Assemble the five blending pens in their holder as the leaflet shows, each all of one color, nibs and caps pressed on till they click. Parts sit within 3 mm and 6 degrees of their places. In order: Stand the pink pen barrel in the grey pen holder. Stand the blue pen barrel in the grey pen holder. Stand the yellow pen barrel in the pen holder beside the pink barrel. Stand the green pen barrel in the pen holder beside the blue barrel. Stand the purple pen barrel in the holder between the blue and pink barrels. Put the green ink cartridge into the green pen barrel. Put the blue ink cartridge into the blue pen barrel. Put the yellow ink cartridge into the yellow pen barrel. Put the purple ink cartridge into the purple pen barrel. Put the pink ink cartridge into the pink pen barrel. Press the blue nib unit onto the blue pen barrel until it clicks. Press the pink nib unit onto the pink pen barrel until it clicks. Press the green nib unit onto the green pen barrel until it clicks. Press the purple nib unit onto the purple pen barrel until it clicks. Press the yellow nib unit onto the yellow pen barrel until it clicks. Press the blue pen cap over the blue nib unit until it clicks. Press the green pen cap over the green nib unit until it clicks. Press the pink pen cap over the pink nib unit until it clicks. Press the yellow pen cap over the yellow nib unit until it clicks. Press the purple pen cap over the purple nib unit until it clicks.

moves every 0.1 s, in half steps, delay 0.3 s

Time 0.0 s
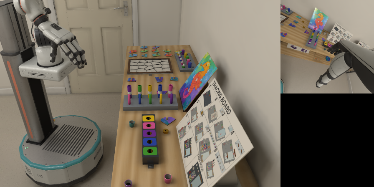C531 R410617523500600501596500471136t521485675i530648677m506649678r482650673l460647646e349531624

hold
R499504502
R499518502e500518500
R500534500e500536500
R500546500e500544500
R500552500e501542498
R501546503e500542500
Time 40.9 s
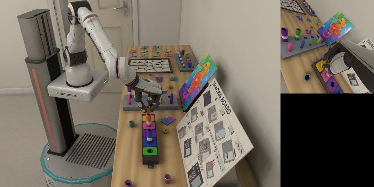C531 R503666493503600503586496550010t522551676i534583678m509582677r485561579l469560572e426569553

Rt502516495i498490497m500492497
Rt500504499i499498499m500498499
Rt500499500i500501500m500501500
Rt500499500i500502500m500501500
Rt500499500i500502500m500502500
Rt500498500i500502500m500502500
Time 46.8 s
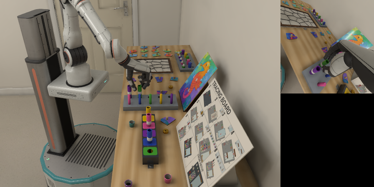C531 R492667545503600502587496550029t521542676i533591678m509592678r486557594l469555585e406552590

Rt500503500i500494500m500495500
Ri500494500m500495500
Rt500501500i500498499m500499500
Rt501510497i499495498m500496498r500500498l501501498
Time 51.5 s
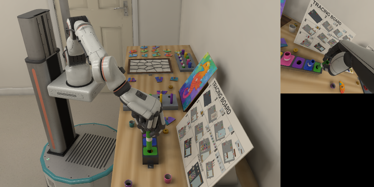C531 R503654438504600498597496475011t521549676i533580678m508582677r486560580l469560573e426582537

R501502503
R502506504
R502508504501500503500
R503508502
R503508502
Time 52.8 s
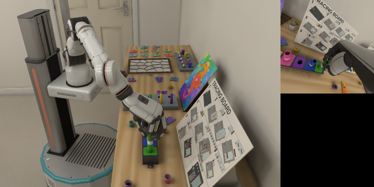C531 R504659439503600499597497475011t521549676i533580678m508582677r486560580l469560573e427583536

R498508503
R498508503
R499508502
R499510502
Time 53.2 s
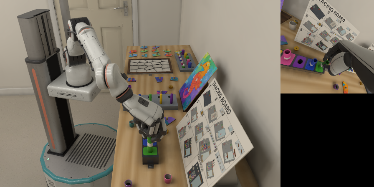C531 R504662438503600499597497475011t521549676i533580678m508582677r486560580l469560573e427583536

R498508503
R498508503
R499506502
R499504502
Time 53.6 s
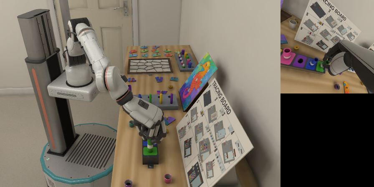C531 R504664438503600499597497475011t521549676i533580678m508582677r486560580l469560573e427584536

hold
hold
Rt501512497i499493498m500494498
Rt499500500i500499500m500499500
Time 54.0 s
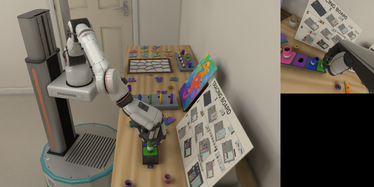C531 R504666438503600499597497475011t521549676i533580678m508582677r486560580l469560573e427584535

Rt500499500i500501500m500501500
Rt500499500i500502500m500502500
Rt500499500i500502500m500502500
Rt500498500i500503500m500503500
Rt500493500i500510500m500507500r500499502l501497503
Ri500508500r500497509l500498504
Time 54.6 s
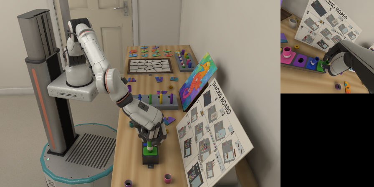C531 R504666438503600499597497475015t521547676i534582678m508585678r486560580l469560573e427584535

Rt501497501l501497508
Rr500499505l500499505
R500494504r500500503
R500488504m501500500r500500503l501500502
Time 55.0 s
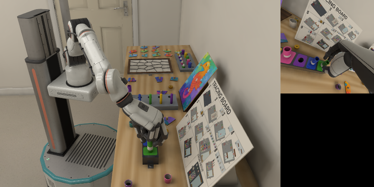C531 R504666438503600499597497475029t521541676i534591678m508591678r486558586l469557576e427584535

R499478502l501500502
R499468502r500500503l501500502
R495458511r500500503l500500503
R491448530
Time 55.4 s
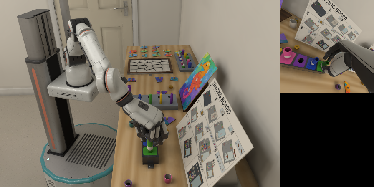C531 R504666439503600499597497475029t522541677i534591678m509592678r486557590l469556581e427584536

R486450557500498500500
R479464586500492500500
R475478605502486501500l501499500
R473486608502482501500
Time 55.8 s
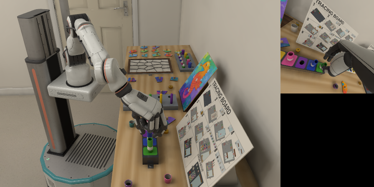C531 R503656442503600498597497475029t522541677i534591678m509592678r486557594l469556584e426580539

R474492609502478501500
R474494609502476501500
R474496609504476500500
R472498610504474500500
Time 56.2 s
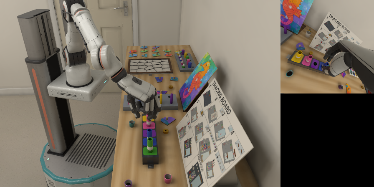C531 R498652464503600498599496485029t522541677i534591678m509592678r486557594l470555584e420566554

R473498608504472500500
R474498609503472502500
R474500609503474502500
R474502609504474500500
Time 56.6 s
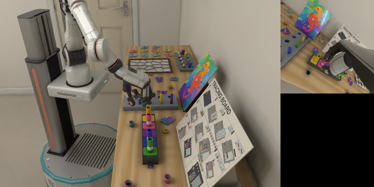C531 R492651487504600499600496503029t522541677i534591678m509592678r486557594l470555584e414558568

R474502606504476500500
R473504608503476502500
R474506609503478502500
R474508609504482500500
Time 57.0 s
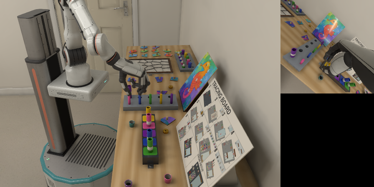C531 R487652510505600500597495522029t522541677i534591678m509592678r486557594l470555584e408553582

R475512600504486500500
R478518588503490502500
R485522566
R490520539
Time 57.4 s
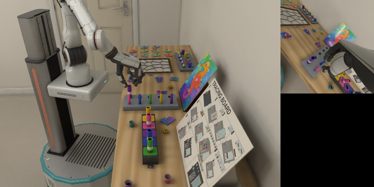C531 R481653534505600500593495535029t522541677i534591678m509592678r486557594l470555584e400551596

R497514517
R499510506
hold
hold
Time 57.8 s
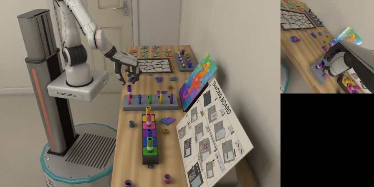C531 R478658546504600501592496538029t522541677i534591678m509592678r486557594l470555584e395551604

hold
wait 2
R500500500
R501500498
hold
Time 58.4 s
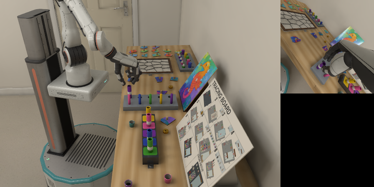C531 R478658546504600502592496538029t522541677i534591678m509592678r486557594l470555584e395551604

hold
R500500500
hold
R500502500
R500514500
R499526502
R499530502
R498528499
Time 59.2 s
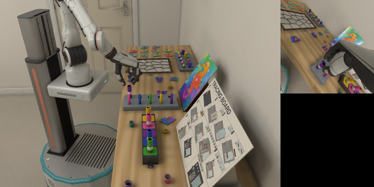C531 R478659546504600502592496538029t522541677i534591678m509592678r486557594l470555584e395551604

R500520500
R500512500
R499506502
hold
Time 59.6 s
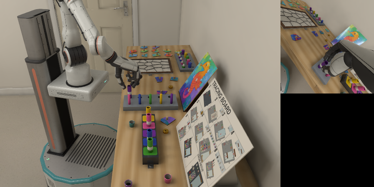C531 R478665546503600502592496538029t522541677i534591678m509592678r486557594l470555584e397551601

R500500500
hold
hold
hold
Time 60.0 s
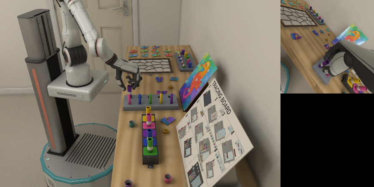C531 R478667546503600502592496538029t522541677i534591678m509592678r486557594l470555584e398551600

Rt500506500i500494500m500495500
hold
R498500499t500506500i500494500m500495500
Rt500506500i500494500m500494500
Rt500505500i500494500
Rt500501499i500493499m500499499
R500500500t500511497i499495498m499496498r500500498l500501499
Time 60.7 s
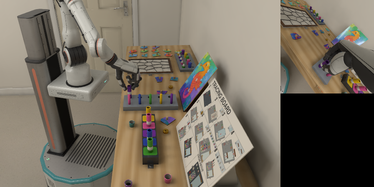C531 R478667546504600502592496538019t522546677i534586678m509587678r486557594l470555584e398551600

Rt502522492i498492496m499491495r500500496l500501497
Rt503526491i497491496m499489496r500500496l501501496
Rt502520493m500491496r500500496l501501496
R500490500r500500496l501501496
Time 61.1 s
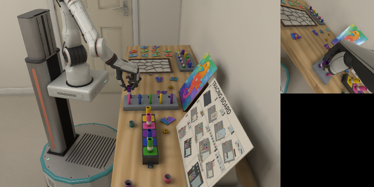C531 R478667546504600502592496538014t521548677i534581679m509584678r486557594l470555584e398551600

R500476500m500490496r500500496
R499452497t502520493r500501496l500501497
R501426491i498489496r499501496l500501497
R507412474t503522492i498488496m499489495r499501496l500501497
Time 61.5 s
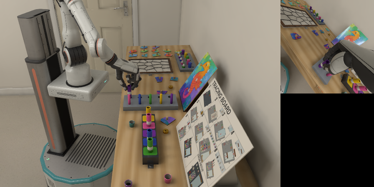C531 R478666546504600502592496538011t521551676i534582678m509584678r486557588l470557579e397551600

R513414449t503524491i497487495m499487494r499501496l500501497
R518428426t503526491i497486495l500501497
R519446408r500502498
R520464397
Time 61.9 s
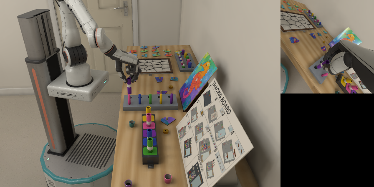C531 R479652543504600501592496538011t521551676i534582678m509584678r486558583l470558575e395551604

R518478391r500502499
R521486388
R521492388
R521498388
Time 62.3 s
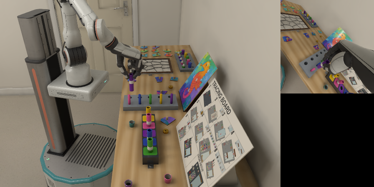C531 R483639525504600502592496539010t521551676i534582678m509584678r486560580l469559572e402551592

R521504388
R523508392497500498500
R525514393
R531522397
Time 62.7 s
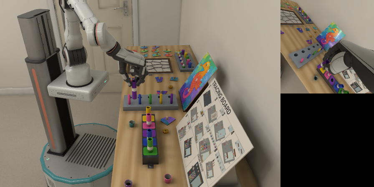C531 R487637501503600503592496539010t521551676i534582678m509584678r486560580l469559572e412556572

R540532402
R546544423
R547558451
R537554478
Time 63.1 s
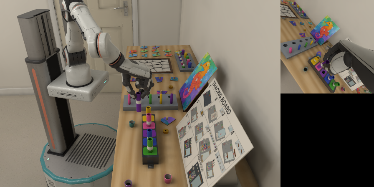C531 R492639481504600503592495539010t521551676i534582678m509584678r486560580l469559572e420567552

R519540493
R504522500
R501512503
hold
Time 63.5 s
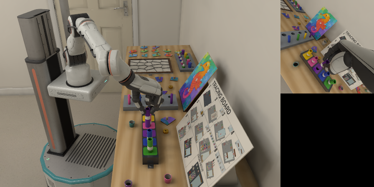C531 R502651466503600503592496539010t521551676i534582678m509584678r486560580l469559572e427580539

R499500502
R499498502498500499500
hold
hold
